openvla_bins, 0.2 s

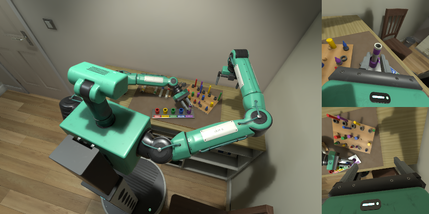R 402 -136 1046, 1 60 80, 96 21 -17, 110. L 196 1 1195, 55 83 -9, -80 49 -35, 30. Base. Camera 1044, -1 -60 -80

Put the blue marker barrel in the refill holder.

128 128 128 128 128 128 255 124 122 131 135 124 131 69 128 128 128
